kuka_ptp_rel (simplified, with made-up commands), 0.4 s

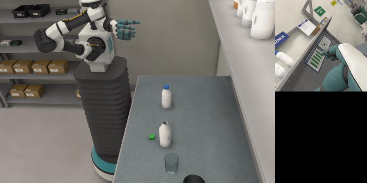R joints 43 134 127 -120 65 -18, 345 -410 719, 100 -2 1, -2 -100 9, 96, tips 15 -12 123, 21 106 124, 4 106 125, -13 107 122, -28 104 102. Torso joints 426. Camera 577 -1465 1145, -19 78 -60, 98 17 -8

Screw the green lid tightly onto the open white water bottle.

PTP_REL {A1 -2.29, A2 2.25, A3 -1.53, A4 2.91, A5 -2.35, A6 2.59}
GRIP(84.7)
SET_thumb({thumb_x 0.0, thumb_y 10.5, thumb_z 1.0})
SET_index({index_x 0.0, index_y -10.5, index_z 1.0})
SET_middle({middle_x 0.0, middle_y -10.5, middle_z 0.0})
SET_ring({ring_x 0.0, ring_y -10.5, ring_z 0.0})
SET_little({little_x 0.0, little_y -8.0, little_z 4.5})
